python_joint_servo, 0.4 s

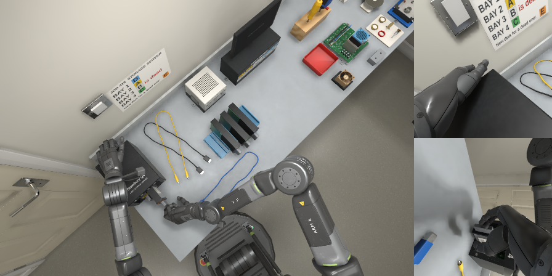R joints 99 13 -130 105 -2 -26 51, 458 78 58, 69 14 -71, -19 98 0, 39, tips 15 19 125, 24 75 126, 7 71 124, -10 40 66, -21 39 59. L joints 60 14 -40 54 28 -46 26, 740 151 109, 30 -15 -94, -95 2 -31, 0, tips 65 -96 80, 23 -80 105, 5 -84 111, -13 -78 106, -32 -68 91. Torso joints 336. Base. Camera 420 -52 1069, 19 -12 -97, -54 -84 0
right.servo_j([1.723, 0.232, -2.273, 1.838, -0.037, -0.450, 0.886])
right.gripper.move(0.039)
right.move_thumb(0.015, 0.019, 0.125)
right.move_index(0.024, 0.075, 0.126)
right.move_middle(0.007, 0.071, 0.124)
right.move_ring(-0.010, 0.040, 0.066)
right.move_little(-0.021, 0.039, 0.059)
left.servo_j([1.053, 0.251, -0.691, 0.941, 0.481, -0.808, 0.450])
left.gripper.move(0.000)
left.move_thumb(0.065, -0.096, 0.080)
left.move_index(0.023, -0.080, 0.105)
left.move_middle(0.005, -0.084, 0.111)
left.move_ring(-0.013, -0.078, 0.106)
left.move_little(-0.032, -0.068, 0.091)
torso.move(0.336)
base.move(0.000, 0.000, 0.000)

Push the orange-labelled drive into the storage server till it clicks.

right.servo_j([1.679, 0.198, -2.242, 1.630, 0.016, -0.305, 0.827])
right.gripper.move(0.041)
right.move_middle(0.006, 0.078, 0.127)
left.servo_j([1.048, 0.250, -0.692, 0.933, 0.480, -0.796, 0.449])
left.move_thumb(0.065, -0.096, 0.079)
torso.move(0.341)
